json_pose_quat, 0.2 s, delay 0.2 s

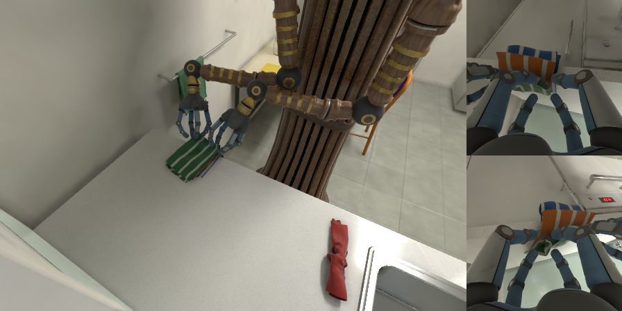R 420 -372 961, 51 39 -77, 35 73 59, 48, tips 0 -33 179, 34 0 178, 0 34 179, -34 0 178. L 403 -235 960, 59 -23 -77, -53 61 -59, 48, tips 0 34 179, 34 0 179, 0 -34 179, -34 0 179. Camera 936 250 1701, -53 -40 -75, -61 79 0
{"right": {"position": [0.420, -0.372, 0.961], "rotation": [0.206, 0.252, 0.906, 0.270], "gripper": 0.048, "thumb": [0.000, -0.033, 0.179], "index": [0.034, 0.000, 0.178], "middle": [0.000, 0.034, 0.179], "ring": [-0.034, 0.000, 0.178]}, "left": {"position": [0.403, -0.235, 0.960], "rotation": [0.241, -0.376, 0.863, -0.236], "gripper": 0.048, "thumb": [0.000, 0.034, 0.179], "index": [0.034, 0.000, 0.179], "middle": [0.000, -0.034, 0.179], "ring": [-0.034, 0.000, 0.179]}}

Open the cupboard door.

{"right": {"position": [0.420, -0.373, 0.963], "index": [0.035, 0.000, 0.179], "ring": [-0.035, 0.000, 0.178]}, "left": {"position": [0.403, -0.234, 0.960], "middle": [0.000, -0.034, 0.178]}}
